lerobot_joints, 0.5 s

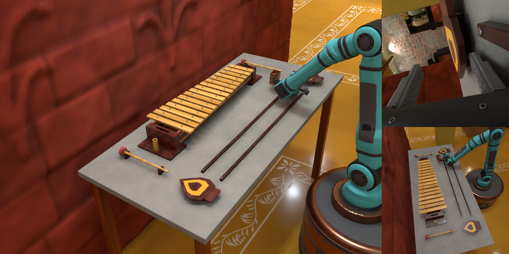R joints 47 6 133 -96 72 48, 294 -558 811, -50 -85 -16, 8 14 -99, 67. Base. Camera 644 1367 1800, 11 -82 -56, -99 -10 -5
{"j1.pos": 46.9, "j2.pos": 5.6, "j3.pos": 132.7, "j4.pos": -96.4, "j5.pos": 72.3, "j6.pos": 48.1, "grip.pos": 61, "forward.pos": 0.0, "left.pos": 0.0, "turn_left.pos": 0.0}

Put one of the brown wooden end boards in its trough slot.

{"j1.pos": 50.2, "j2.pos": 6.7, "j3.pos": 131.7, "j4.pos": -98.9, "j5.pos": 70.2, "j6.pos": 48.5, "grip.pos": 61, "forward.pos": 0.2, "left.pos": 0.1, "turn_left.pos": 0.0}
